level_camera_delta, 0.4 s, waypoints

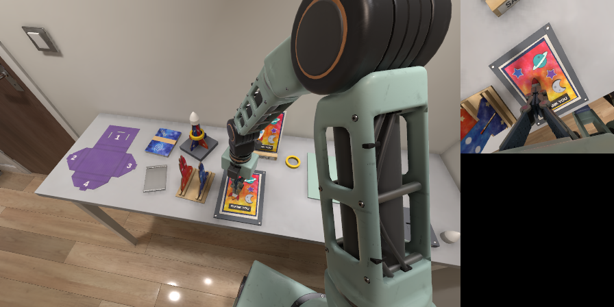R 23 658 356, -3 100 -5, 89 0 -46, 0. Base. Camera 694, 0 79 61, 100 0 0

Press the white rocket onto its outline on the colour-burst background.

R500450500500500500532
